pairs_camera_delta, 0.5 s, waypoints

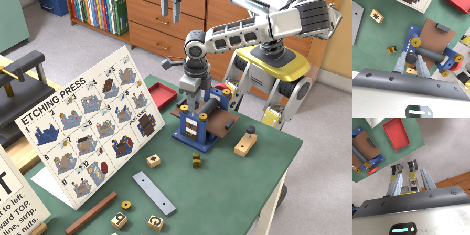R -18 -347 1316, 0 73 68, -65 -51 56, 48. L 54 -40 1166, 0 73 68, 46 -60 65, 28. Base. Camera 1761, 0 -73 -68

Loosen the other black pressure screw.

R: position x=-1 y=+0 z=+0 rotation rx=+0.0 ry=-0.5 rz=+0.0 | L: position x=+0 y=+0 z=+0 rotation rx=-0.1 ry=+32.4 rz=+30.0 grip=+15 | base forward=+0 left=+0 turn_left=+0.0
